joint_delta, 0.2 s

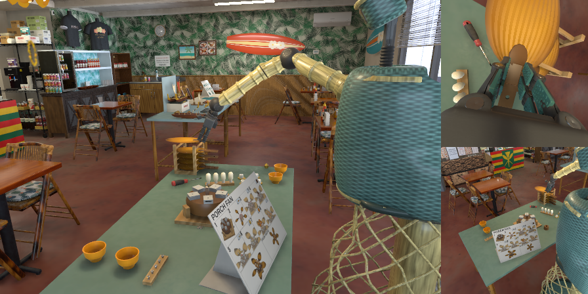R joints 120 31 24 77 -63 -31 12, 982 -402 1013, 44 -3 -90, 24 -96 15, 27. Torso joints 730. Base. Camera 141 1298 1491, 38 -88 -27, -92 -39 -2

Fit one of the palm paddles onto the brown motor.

R508474505541484520537473 B500500500
